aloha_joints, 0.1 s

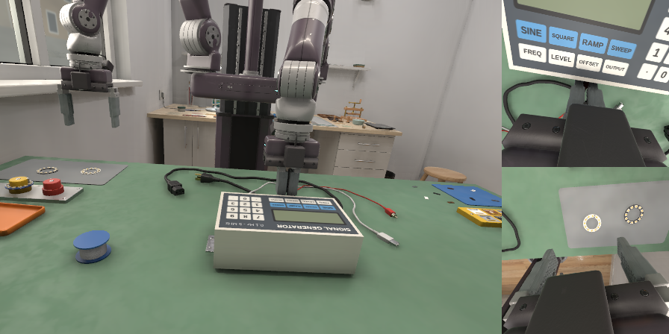R joints 47 20 36 99 0 25 -47, 299 -445 136, 0 0 -100, 0 -100 0, 94. L joints -22 71 3 63 -2 39 17, 559 -13 47, 8 -1 -100, -12 -99 0, 8. Torso joints 737. Camera 1002 -168 266, -93 17 -32, 16 98 8
[-0.390, 1.237, 0.058, 1.092, -0.033, 0.683, 0.292, 0.09, 0.814, 0.342, 0.636, 1.725, -0.002, 0.438, -0.812, 1.00, 0.737]

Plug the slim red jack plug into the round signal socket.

[-0.388, 1.261, 0.047, 1.056, -0.046, 0.677, 0.300, 0.00, 0.809, 0.348, 0.634, 1.719, -0.004, 0.442, -0.806, 1.00, 0.737]
